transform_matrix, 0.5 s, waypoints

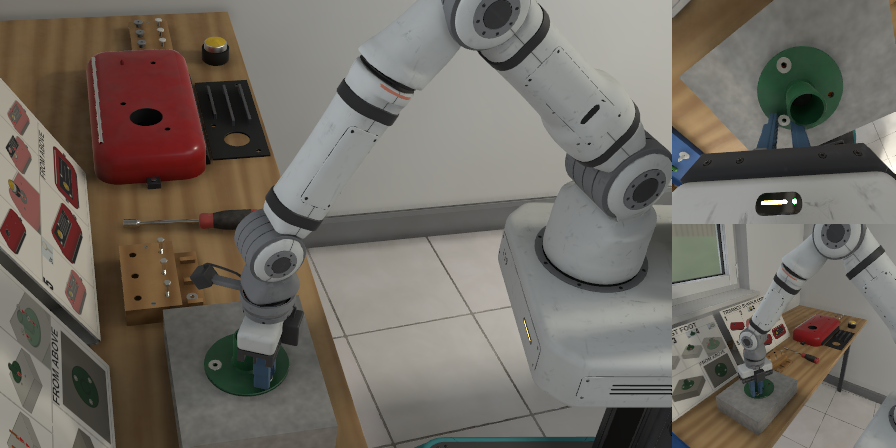R 537 168 85, 0 0 -100, -28 -96 0, 17. Base. Camera 573 1061 1065, -10 -77 -63, -100 6 7
matrix: 0.961 -0.278 -0.003 0.537 -0.278 -0.961 -0.003 0.168 -0.002 0.004 -1.000 0.085; gripper: 0.017
base: 0.000 0.000 0.000

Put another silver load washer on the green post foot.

matrix: 0.958 -0.286 -0.001 0.536 -0.286 -0.958 -0.002 0.168 -0.001 0.002 -1.000 0.081; gripper: 0.032
